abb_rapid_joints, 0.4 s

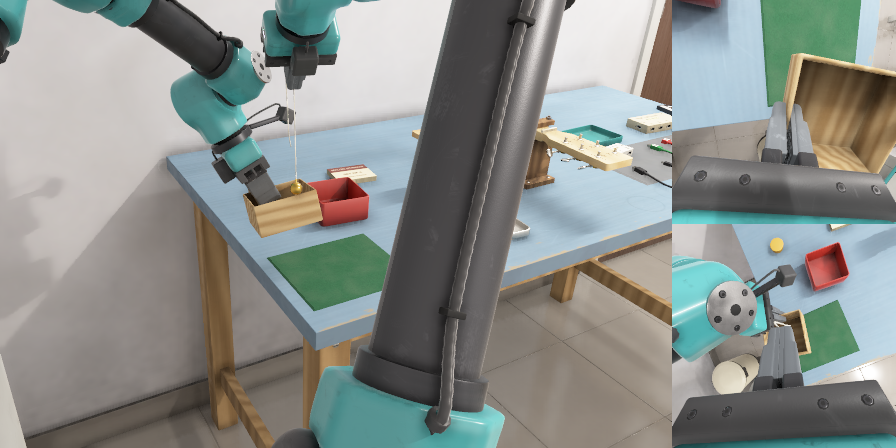R joints -19 27 96 154 -26 7, 641 -3 1130, 56 27 -79, 43 -90 0, 0. L joints -13 47 87 14 41 125, 678 53 913, 4 -50 -87, -85 -47 23, 2. Camera -230 -230 1365, 87 16 -47, 19 -98 3
T_ROB_R: MoveAbsJ [-18.5,27.5,96.3,153.9,-26.4,7.0], vmax, fine, tool0;
T_ROB_R: g_MoveTo 0.0;
T_ROB_L: MoveAbsJ [-13.3,47.5,87.4,13.7,41.3,124.7], vmax, fine, tool0;
T_ROB_L: g_MoveTo 2.1;

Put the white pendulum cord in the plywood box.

T_ROB_L: MoveAbsJ [-13.5,47.3,88.0,14.0,41.0,124.7], vmax, fine, tool0;
T_ROB_L: g_MoveTo 0.0;
